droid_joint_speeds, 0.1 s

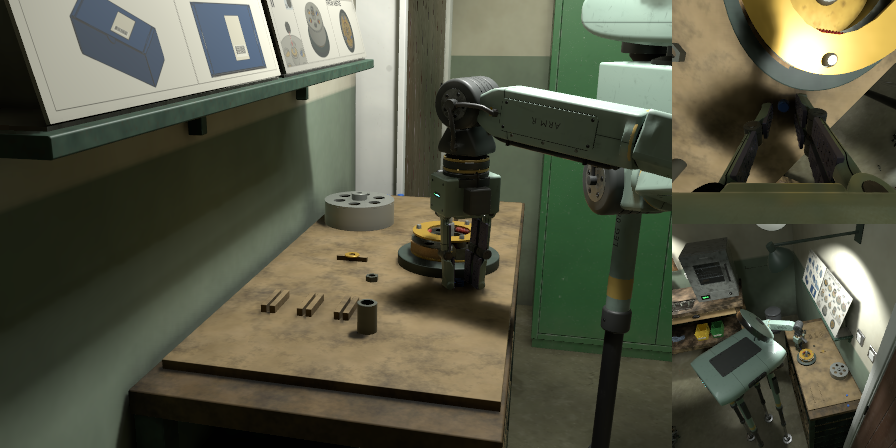R joints -78 101 69 136 67 96 29, 530 39 891, 0 0 -100, -100 0 0, 28. Torso joints 584. Camera 997 931 1244, -29 -92 -27, -95 30 -1

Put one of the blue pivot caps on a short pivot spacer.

[0.00, -0.01, 0.01, 0.01, 0.01, -0.01, -0.01, 0.94, 0.000]
